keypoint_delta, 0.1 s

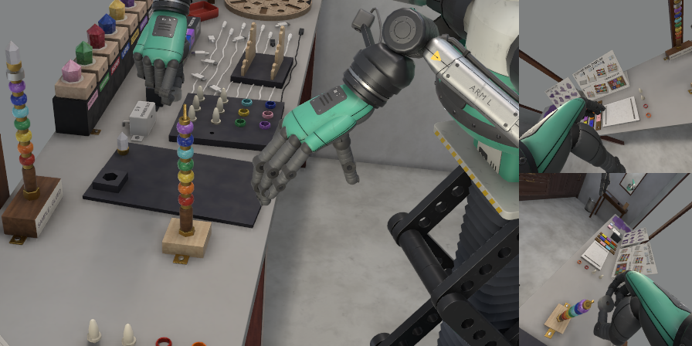R -120 656 1215, -1 100 0, -17 -1 -99, 14, tips 18 26 107, 18 66 108, 6 45 63, -10 42 56, -22 41 51. L 79 577 868, 0 100 0, 97 0 23, 96, tips 15 12 123, 21 -106 124, 4 -106 125, -13 -107 122, -28 -104 102. Base. Camera 1751, 2 55 84, 100 -4 0

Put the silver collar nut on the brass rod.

R506500499497501487502501514t500505498i501493497r500499501l500500500 L500500500 B500500500
